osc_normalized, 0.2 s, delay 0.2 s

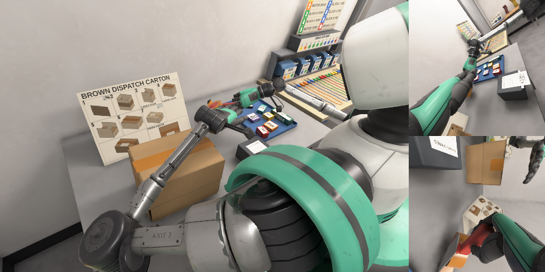R 586 -220 147, 76 16 -64, -20 98 0, 16, tips 11 30 124, 23 59 125, 7 62 126, -10 43 56, -22 41 51. L 386 -11 216, 15 -24 -96, -48 83 -28, 30, tips 55 -104 74, 27 -144 97, 4 -153 102, -18 -145 97, -39 -123 85. Base. Camera -8 397 692, 59 -46 -66, -56 -82 7

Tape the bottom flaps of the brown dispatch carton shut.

[-0.073, -0.018, -0.167, 0.002, 0.006, 0.014, 0.98, 0.013, -0.004, -0.002, 0.000, 0.000, 0.000, 0.000, 0.000, 0.000, 0.000, 0.000, 0.000, 0.000, 0.000, 0.000, 0.000, 0.000, 0.000, 0.000, 0.000, 0.000, 0.39, 0.000, 0.000, 0.000, 0.000, 0.000, 0.000, 0.000, 0.000, 0.000, 0.000, 0.000, 0.000, 0.000, 0.000, 0.000, 0.000, 0.000, 0.000]
